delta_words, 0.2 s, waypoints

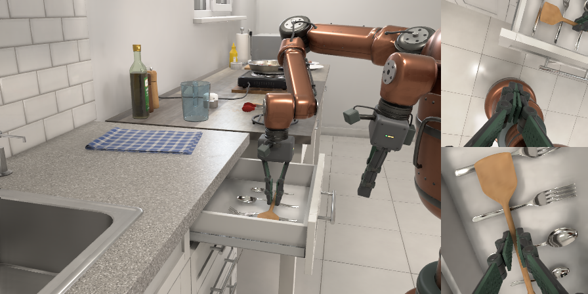R 154 511 1082, 0 100 0, -96 0 27, 10. L 322 374 840, -13 97 18, 27 -14 95, 0. Camera 555, 0 31 95, 100 0 0

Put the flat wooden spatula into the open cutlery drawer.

R down 4 near 1 tipaway 0 close 10 L right 0
